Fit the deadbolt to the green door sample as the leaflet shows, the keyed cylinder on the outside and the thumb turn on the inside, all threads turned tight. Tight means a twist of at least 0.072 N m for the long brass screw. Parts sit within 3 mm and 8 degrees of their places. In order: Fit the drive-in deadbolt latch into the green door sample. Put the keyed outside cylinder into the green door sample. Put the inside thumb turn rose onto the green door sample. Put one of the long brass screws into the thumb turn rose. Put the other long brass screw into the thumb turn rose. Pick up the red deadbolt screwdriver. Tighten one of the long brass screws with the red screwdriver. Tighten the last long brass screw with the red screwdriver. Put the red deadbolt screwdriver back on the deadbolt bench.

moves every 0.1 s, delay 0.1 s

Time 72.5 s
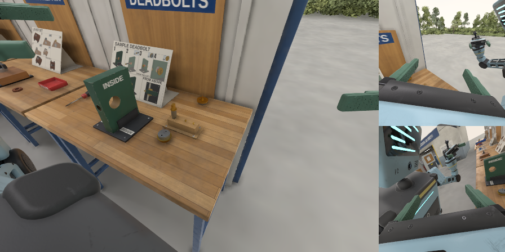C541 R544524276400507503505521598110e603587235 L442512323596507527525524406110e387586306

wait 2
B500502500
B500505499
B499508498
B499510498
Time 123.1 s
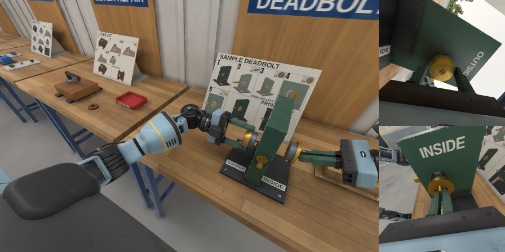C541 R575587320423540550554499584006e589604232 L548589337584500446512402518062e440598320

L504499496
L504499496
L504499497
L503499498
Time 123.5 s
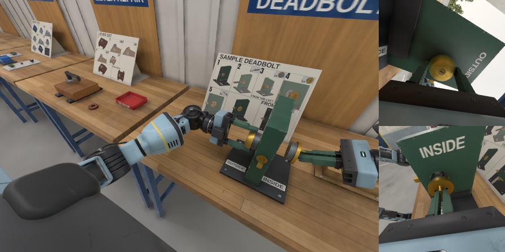C541 R575587320423540550554499584006e589604232 L550588336584500446512402518062e441599320

L502499499
L502499499
hold
hold
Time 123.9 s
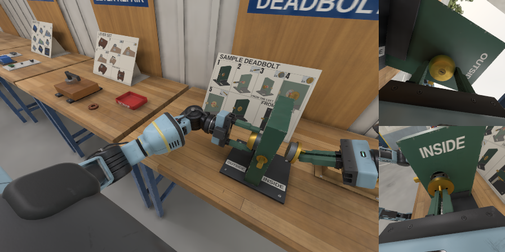C541 R575587320423540550554499584006e589604232 L551588335584500446512402518062e442599320

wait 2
L501499499
L503499498
L504499497
L504499497
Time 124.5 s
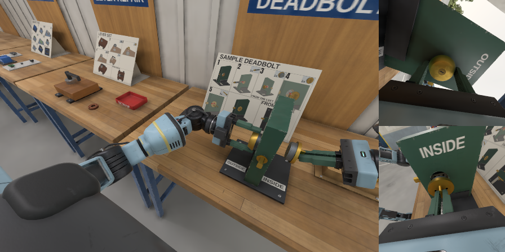C541 R575587320423540550554499584006e589604232 L552588335584500446512402518062e443599320

L504499497
L503500497
L503500498
L504500497
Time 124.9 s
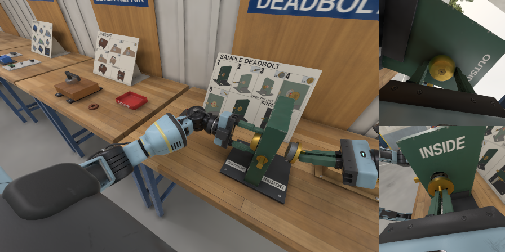C541 R575587320423540550554499584006e589604231 L553588334584500446512402518062e443599319

hold
hold
L501500500500500500500
hold
L501500499
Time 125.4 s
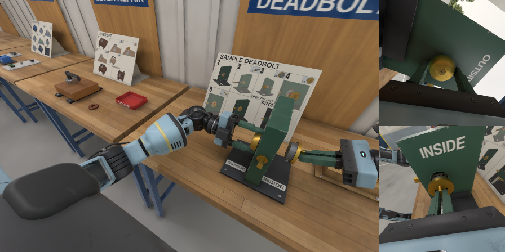C541 R575587320423540550554499584006e589604232 L553588334584501446512402517062e443598320

R500500500
L500500500
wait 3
L500500500500500500510
hold
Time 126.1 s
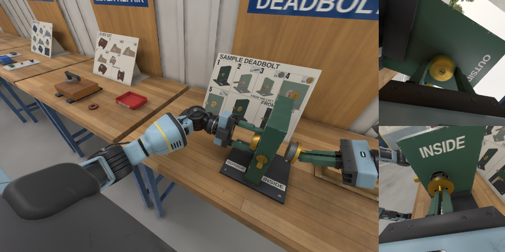C541 R575587320423540550554499584006e589604232 L552589334584501446512402518062e443598320

hold
hold
hold
L498500501
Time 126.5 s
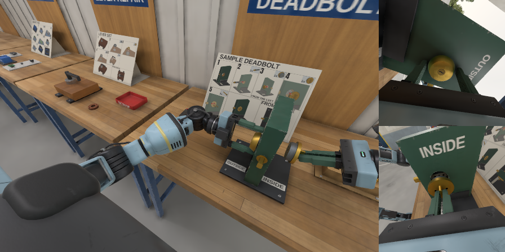C541 R575587320423540550554499584006e589604232 L552588334584501446512402518072e443598320

L494499503499500499500
L490499505
L487500507500500500490
L489499507
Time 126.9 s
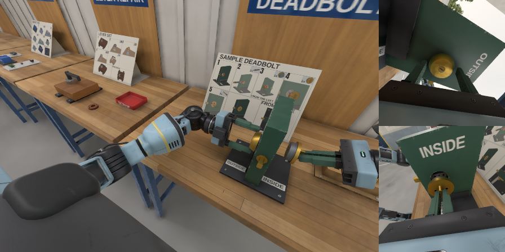C541 R575587320423540550554499584006e589604232 L549588336584500446512402518063e441598320

L494499504
hold
L500500500
L500500500500500501466
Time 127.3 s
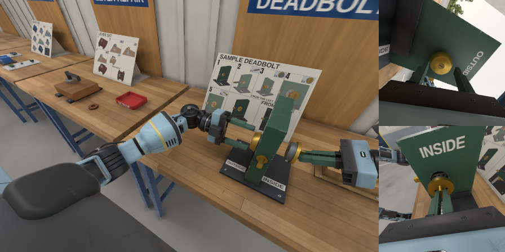C541 R575587320423540550554499584006e589604232 L547588337584500446512402518062e440598320

hold
L500500500500500500500
hold
hold
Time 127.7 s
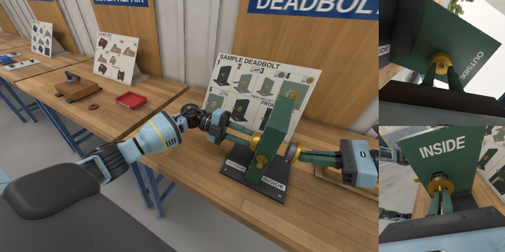C541 R575587320423540550554499584006e589604232 L547588337584500446512402518028e440598320

L502500498
L504500497
L505500497
L504499498
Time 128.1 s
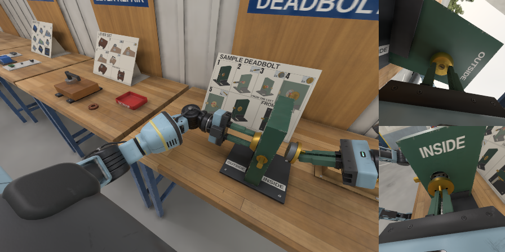C541 R575587320423540550554499584006e589604232 L548588337584500446512402518028e441598320

hold
L502499499
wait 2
R497502501
R494505502500501500500
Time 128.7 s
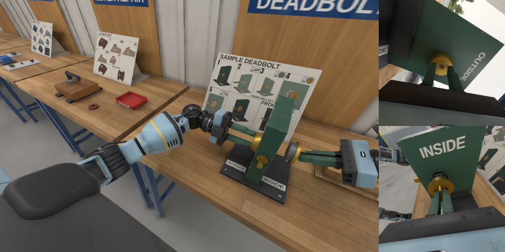C541 R575588320423540550554499584006e589604232 L549588336584501446512402518028e441598320

R492505504
R492503504
R493501504
R495501503
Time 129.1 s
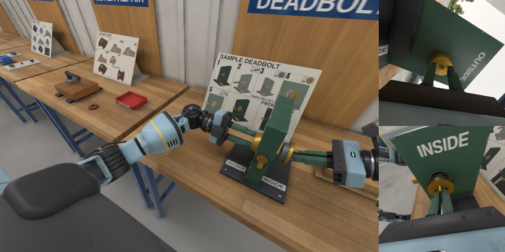C541 R571589322424540550554499584006e587605232 L549588336584501446512402518028e441598320

R498500501
hold
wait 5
R501499499
hold
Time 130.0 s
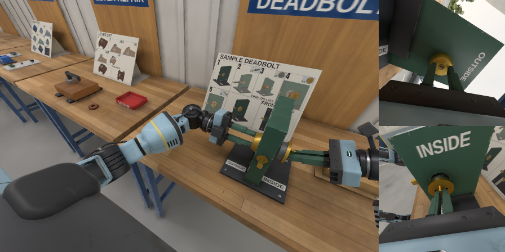C541 R571589322424540550554499584006e587606232 L549588336584501446512402518028e441598320

R501500500
hold
hold
R499499501
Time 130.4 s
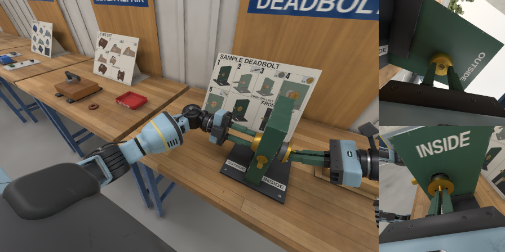C541 R571589322424540550554499584006e587606232 L549588336584501446512402518028e441598320

R497499501
R497500502
R497500502
R497499502
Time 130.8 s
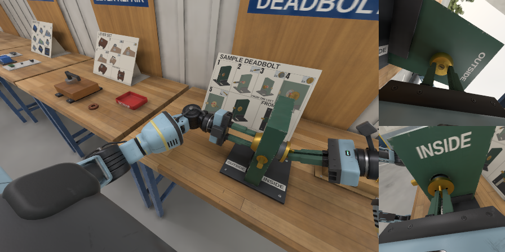C541 R570589322424540550554499584006e587605232 L549588336584501446512402518028e441598320

R497499502
R498500501
R498500501
R498500501
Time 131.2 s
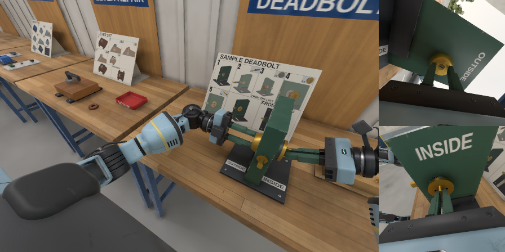C541 R569589323424540550554499584006e586605233 L549588336584501446512402518028e441598320

hold
hold
R500500500
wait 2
R500499500
hold
R500499499
L502500498
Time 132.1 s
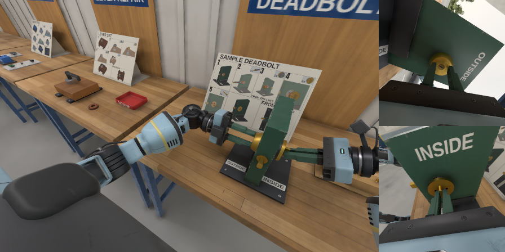C541 R568589324424541550555499584006e586605233 L549588336584501446512402518028e441598320

R500500500
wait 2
R501500500
hold
R501499500
hold
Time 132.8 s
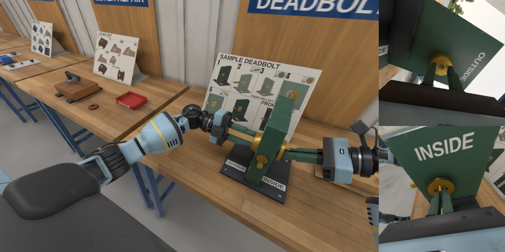C541 R568589324423540550554499584006e586605233 L549588336584501446512402518028e441598320

hold
R500499500
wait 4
R500500499
R500501499
hold
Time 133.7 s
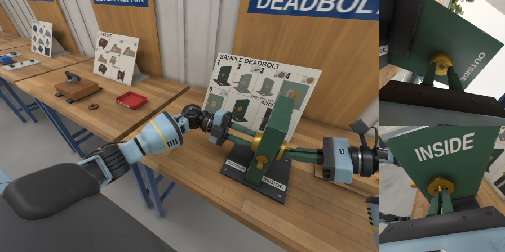C541 R568589324424540550554499584006e586606233 L549588336584501446512402518028e441598320

R501500501
hold
R501499501
R501498500
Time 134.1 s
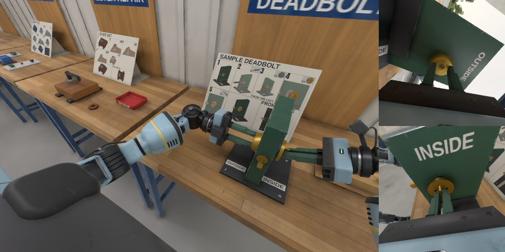C541 R568589324423540550554499584006e586605233 L549588337584501446512402518028e441598320

hold
hold
R500498499
R500499499
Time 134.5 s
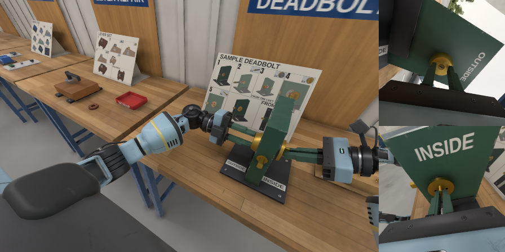C541 R568589324423541550554499584006e586605233 L549588336584501446512402518028e441598320

hold
hold
R500500500
hold
hold
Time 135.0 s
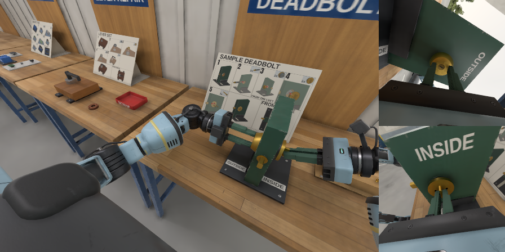C541 R568589324424540550554499584006e586605233 L549588336584501446512402518028e441598320

hold
R500500500
R499500501
R497500502
R497499502
R497499502
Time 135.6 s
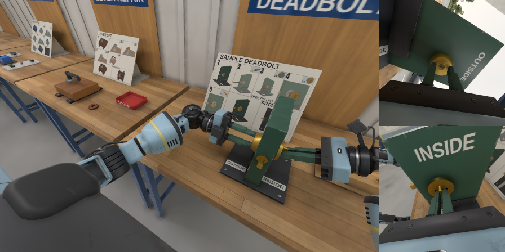C541 R567589325423540550554499584006e585605234 L549588336584501446512402518028e441598320

R498499501
R498499501
R498500501
R498500501
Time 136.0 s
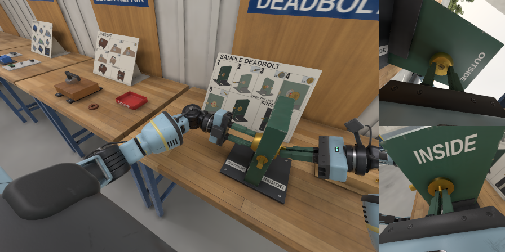C541 R566589325424541550554499584006e585605234 L549588336584501446512402518028e441598320

hold
hold
R499500501500500500520
hold
hold
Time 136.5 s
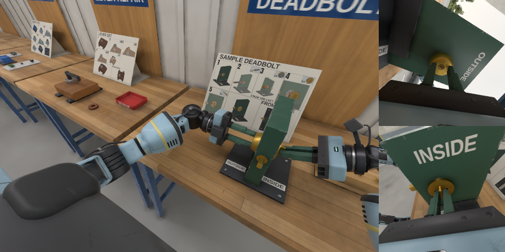C541 R565589325424541550554499584016e585605234 L549588337584501446512402518028e441598320

hold
hold
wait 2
R506497496e500501499
R512494492e503500498
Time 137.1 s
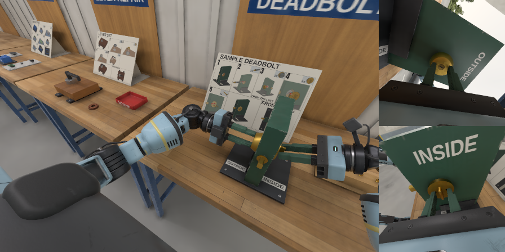C541 R565589325424541550554499584026e585605234 L549588336584501446512402518028e441598320

R516492490
R519491489499501500500
R524494493494503499500
R529499499487506497500
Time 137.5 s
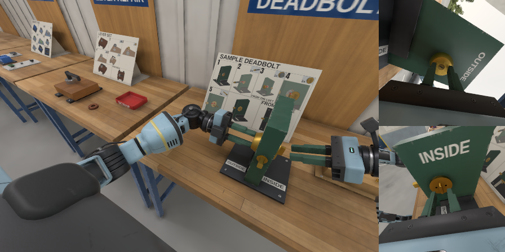C541 R571586321424541551555499583026e588604233 L549588336584501446512402518028e441598320

R534508514484509495500
R537518528483512493500
R538523535483515492500e508467523
R539523536483517492500e503465525
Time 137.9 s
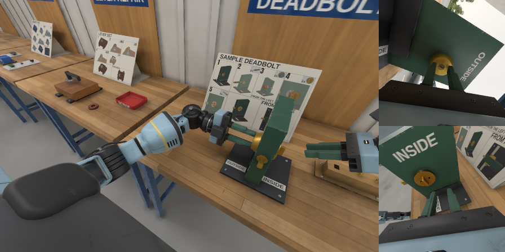C541 R586589327433556549566513574026e595594237 L549588336584501446512402518028e441598320

R539520531483519493500
R539517524483521493500
R538512514482523493500
R537507505481524494500
